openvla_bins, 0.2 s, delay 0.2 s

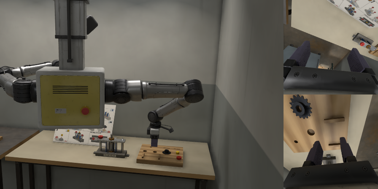R 78 299 1742, -3 98 21, -7 21 -98, 44. L -542 -15 1841, -3 98 20, 99 1 12, 94. Base. Camera 760, 3 -98 -20

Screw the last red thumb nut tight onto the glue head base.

158 137 123 129 101 123 121 128 128 128 128 128 128 255 128 128 128
